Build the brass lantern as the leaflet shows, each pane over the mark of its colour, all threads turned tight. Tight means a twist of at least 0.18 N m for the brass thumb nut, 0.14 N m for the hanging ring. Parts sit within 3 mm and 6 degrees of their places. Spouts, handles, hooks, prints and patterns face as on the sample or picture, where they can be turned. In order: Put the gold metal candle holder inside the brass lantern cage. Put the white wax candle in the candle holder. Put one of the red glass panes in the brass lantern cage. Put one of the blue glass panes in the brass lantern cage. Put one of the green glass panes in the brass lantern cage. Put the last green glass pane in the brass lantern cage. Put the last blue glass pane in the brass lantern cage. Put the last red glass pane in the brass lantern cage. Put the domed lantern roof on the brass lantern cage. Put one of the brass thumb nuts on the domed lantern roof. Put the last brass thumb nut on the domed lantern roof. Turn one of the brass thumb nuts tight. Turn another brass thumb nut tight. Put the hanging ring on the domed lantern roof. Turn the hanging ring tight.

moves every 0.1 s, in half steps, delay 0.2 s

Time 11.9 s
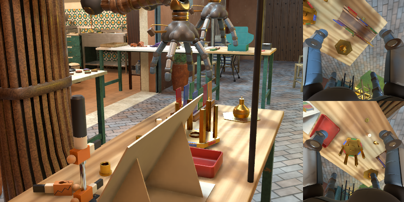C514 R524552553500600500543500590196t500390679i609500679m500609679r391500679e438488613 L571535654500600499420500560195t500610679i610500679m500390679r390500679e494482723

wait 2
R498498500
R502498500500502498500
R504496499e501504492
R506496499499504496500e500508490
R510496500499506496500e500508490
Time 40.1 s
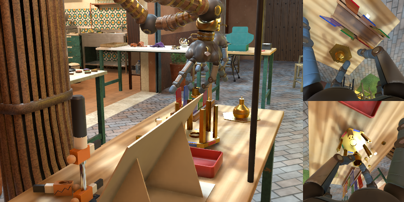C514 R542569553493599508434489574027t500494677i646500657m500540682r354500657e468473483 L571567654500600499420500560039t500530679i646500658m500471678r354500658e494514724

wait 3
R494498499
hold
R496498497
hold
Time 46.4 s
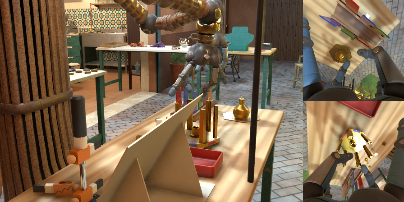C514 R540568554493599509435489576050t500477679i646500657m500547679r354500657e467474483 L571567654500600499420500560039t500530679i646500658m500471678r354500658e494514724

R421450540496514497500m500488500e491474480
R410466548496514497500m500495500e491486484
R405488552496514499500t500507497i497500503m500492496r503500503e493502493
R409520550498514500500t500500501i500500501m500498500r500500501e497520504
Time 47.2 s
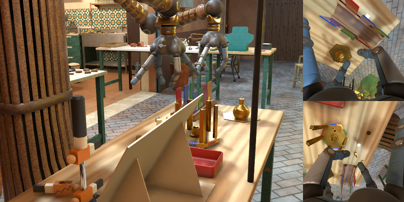C514 R508572572499600503453497588041t500471679i645500659m500531679r355500659e463475479 L571567654500600499420500560039t500530679i646500658m500471678r354500658e494514724

R478600510496514497500t500499500i502500498m500499500r498500498e495560526
R487584506496512497500t500496502
R494562501498508498500
R496532499i503500497r497500497
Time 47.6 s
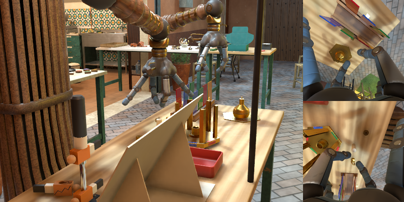C514 R504592574500600500462500592038t500471678i644500660m500529678r356500660e463487484 L571567654500600499420500560039t500530679i646500658m500471678r354500658e494514724

R496508499500502500500
R498498498
hold
hold
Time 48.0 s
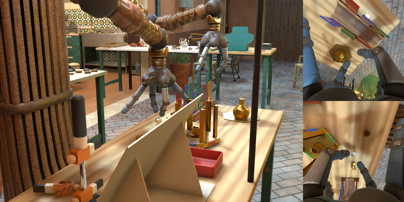C514 R504595574499600500463500593039t500471679i643500660m500530678r357500660e462490485 L571567654500600499420500560039t500530679i646500658m500471678r354500658e494514724

R498524498t500505500i503500498m500496500r497500497
R498548498500500498500
R498550500t500505500m500496500
R496536499t500505500m500496500r497500497
R496518497t500505500m500496500
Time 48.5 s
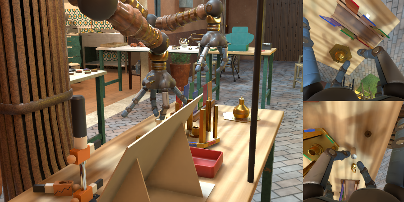C514 R505603574500600500463500593031t500476679i645500658m500526679r357500660e461494487 L571567654500600499420500560039t500530679i646500658m500471678r354500658e494514724

Rt500505500m500495500
R498500500t500505500m500495500
Rt500505500m500495500
Rt500501499m500499499
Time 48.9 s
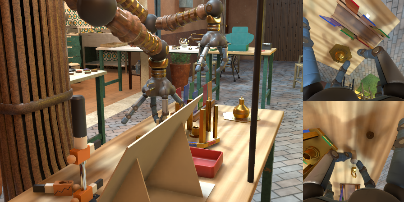C514 R504605574500600500463500593021t500481679i646500657m500522679r358500661e460496487 L571567654500600499420500560039t500530679i646500658m500471678r354500658e494514724

Rt500508495i497500503m500488493r498500498
R498494500t500516490i493500506m500476485r502500501
R498466502t500521486i492500506m500470480r505500504e511478498
R501432506500502500500t500520487i492500506r506500505
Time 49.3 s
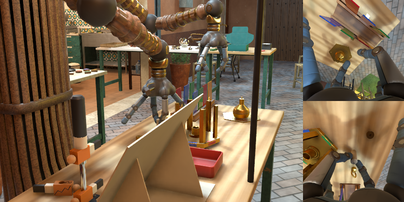C514 R505605574500600500463500593016t500484678i643500660m500519678r360500663e460496487 L571567654500600499420500560039t500530679i646500658m500471678r354500658e494514724

R518408524500512500500i492500506r505500503
R535396541500522500500i492500505r504500502
R551390544500526500500i492500505r504500502e545458533
R563390534500528500500i492500505r508500505e546452535
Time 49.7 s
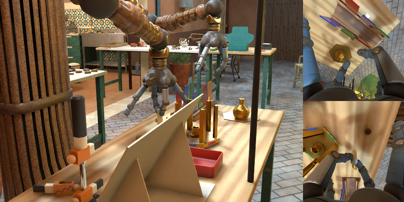C514 R509587579501600500471500596015t500484678i632500668m501519678r369500669e465488488 L571567654500600500420500560039t500530679i646500658m500471678r354500658e494514724

R576396516500528500500i492500505m499471481r508500505e539452530
R586406496500526500500i491500505r507500504
R592422466500526500500i492500504
R587442439500528500500
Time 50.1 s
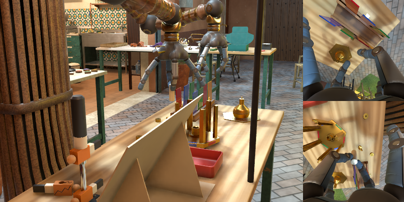C514 R523567583501600500489500599015t500484678i624500673m500519678r377500674e473478493 L571567654500600499420500560039t500530679i646500658m500471678r354500658e494514724

R566470408500528500500i496500502r503500501e489482473
R538494393500524498500e474490454
R507508406500520498500e466500451
R486514430500516498500r503500501
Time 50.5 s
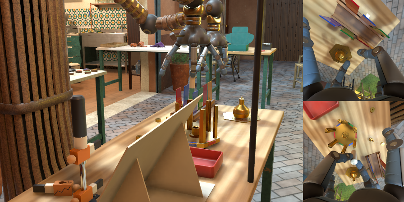C514 R540557565500600500512500599015t500484678i616500677m500519678r381500676e471473488 L571567654500600499420500560039t500530679i646500658m500471678r354500658e494514724

R486518465
R492522490
R498514502
hold
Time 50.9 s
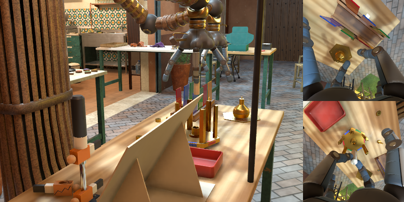C514 R539561556500600500519500598015t500484678i616500677m500519678r384500677e466476482 L571567654500600500420500560039t500530679i646500658m500471678r354500658e494514724

R498500500
hold
hold
hold
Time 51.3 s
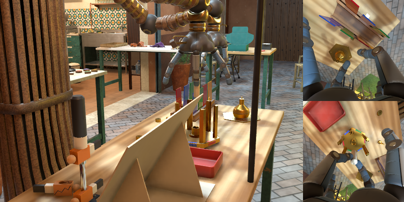C514 R539562556500600500519500598015t500484678i616500677m500519678r384500677e466476482 L571567654500600499420500560039t500530679i646500658m500471678r354500658e494514724

hold
hold
hold
R496526497
R494554497
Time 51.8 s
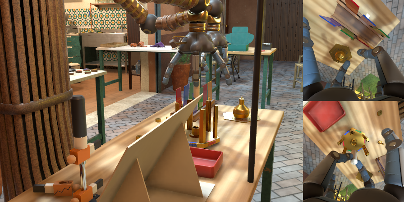C514 R539562556500600500519500598015t500484678i616500677m500519678r384500677e466476482 L571567654500600499420500560039t500530679i646500658m500471678r354500658e494514724

R494576499e501536518
R496584499500500500500e502538523
R496576499e500538522
R494558499500502500500
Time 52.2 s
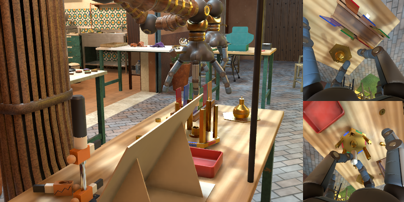C514 R539575556500600500519500598015t500484678i616500677m500519678r384500677e465483485 L571567654500600499420500560039t500530679i646500658m500471678r354500658e494514724

R496530499
hold
hold
hold
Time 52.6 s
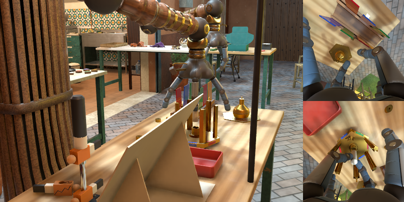C514 R539586556499600500519500598015t500484678i616500677m500519678r384500677e465488487 L571567654500600499420500560039t500530679i646500658m500471678r354500658e494514724

hold
R498514498
R498530498
R498528498
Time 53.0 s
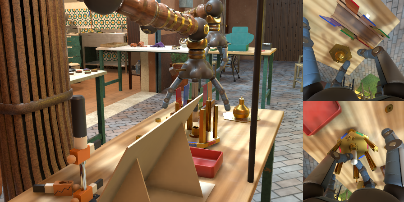C514 R539587556500600500519500598015t500484678i616500677m500519678r384500677e465489487 L571567654500600499420500560039t500530679i646500658m500471678r354500658e494514724

R498518500
R496516499
R496518499
R496518497
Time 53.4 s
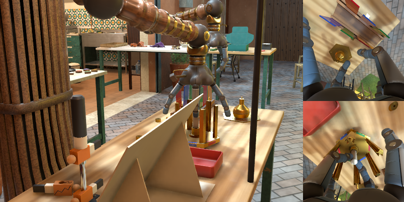C514 R539593556499600500519500598015t500484678i616500677m500519678r384500677e464492489 L571567654500600499420500560039t500530679i646500658m500471678r354500658e494514724

R496524499
R496528499e506510513
R496528499
R496520497
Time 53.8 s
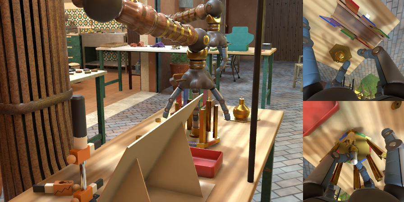C514 R539597556500600500519500598015t500485677i616500677m500519677r384500677e464493490 L571567654500600499420500560039t500530679i646500658m500471678r354500658e494514724

hold
hold
R496506499
hold
R496508499
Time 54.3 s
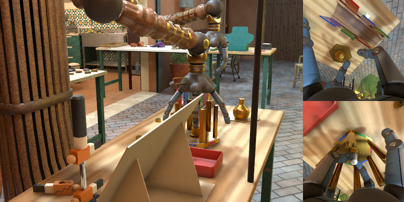C514 R539599556500600500520500598015t500485677i616500677m500519677r384500677e464494491 L571567654500600499420500560039t500530679i646500658m500471678r354500658e494514724

R496510499
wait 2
R496504499t500510495m500484492
R496496499t500501500m500499500
Rt500499500m500501500
R496498499t500499499m500501499
Rt500498499m500501499
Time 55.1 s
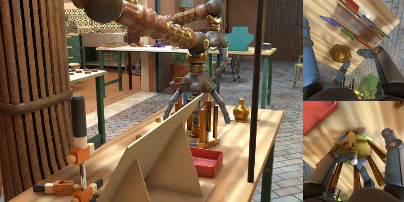C514 R539598556500600500519500598018t500483678i616500677m500520678r384500677e464494491 L571567654500600499420500560039t500530679i646500658m500471678r354500658e494514724

Rt500498499m500502499
Rt500493500i512500494m500506500r488500494
Rt500493501i517500491m500506501r480500489
Ri520500487m500503501r480500488
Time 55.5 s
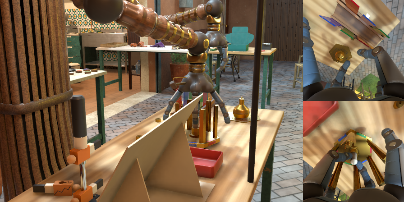C514 R539598556500600500519500598025t500479677i619500676m500524677r381500676e464494491 L571567654500600499420500560039t500530679i646500658m500471678r354500658e494514724

Rt500498501i515500489r484500489
R496494497i513500490m500500501r489500491
R496474497r493500494
R498454500t500499500i505500496r497500497
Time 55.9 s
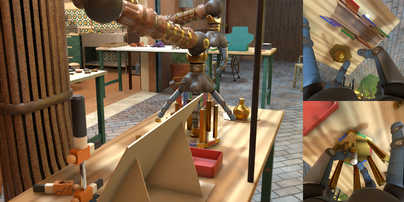C514 R539598556499600500519500598034t500474679i641500662m500527678r357500661e464494490 L571567654500600499420500560039t500530679i646500658m500471678r354500658e494514724

R498448500r495500496
R498454500e507474493
R498472500i501500499r497500497
hold
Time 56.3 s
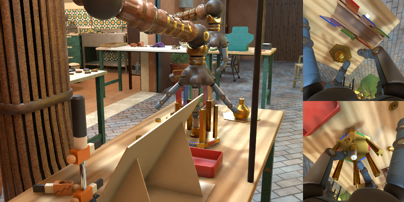C514 R539588556500600500520500598035t500473679i645500658m500527679r355500659e464489487 L571567654500600499420500560039t500530679i646500658m500471678r354500658e494514724

R496498499
hold
hold
hold
R498464500 L474500495502496500500t500495500m500504500e501492508
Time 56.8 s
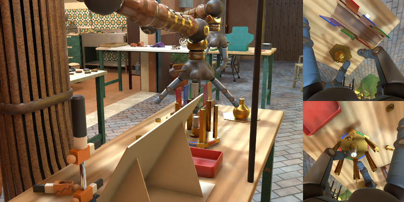C514 R539587556500600500519500598035t500473679i646500657m500527679r354500658e465488487 L571567654500600499420500560039t500530679i646500658m500471678r354500658e494514724

R496430497 L451504491502494500500e491482525
R486420489 L425508486500492498500t500495500m500504500e483476538
R469428478 L404512482500488500500t500495500m500504500e471488535
R443444455 L390518480500486502500t500496500m500504500e467490535
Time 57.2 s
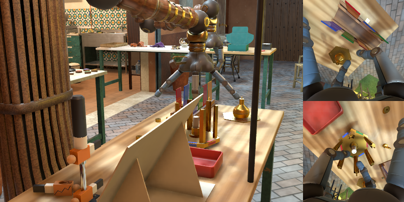C514 R537574554500600500519500598035t500473679i646500657m500527679r354500658e464482483 L559569652501600501417500555029t500524679i646500658m500475679r354500658e491511729

R421458434500500500500 L390522480500488502500t500499500m500501500e473482536
R406472424 L396528481500488502500t500494497i498500502m500509496r502500502e474484530
R401478419 L406534483500488502500t500499500i501500500m500502500r499500500e469506515
R400482416 L433536488500490502500t500496498i499500501m500506497r501500501
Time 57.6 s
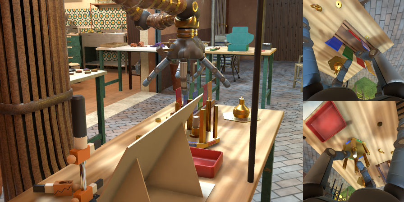C514 R520565540501600500519500598035t500473679i646500657m500527679r354500658e451478468 L536574648501600501412500547018t500519677i645500658m500481677r355500658e484508737

R399488418 L460532495500494502500t500491495i496500504m500513493r505500505
R399490418e398484438 L482518499t500499500i499500500m500501500r500500499
R399492418e393474441 Lt500498499i499500501m500504498r500500499
R400494416 Lt500494497i494500504m500509495r505500504
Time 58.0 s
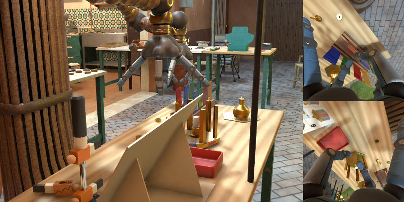C514 R501562525501600500519500598035t500473679i646500657m500527679r354500658e428475452 L529580647500600500410500543005t500513675i642500661m500489673r358500661e478512738

R397496418 Lt500505503i503500498m500493504r497500498
R397496418
R399496418e375468471
R399498418 Lt500503501
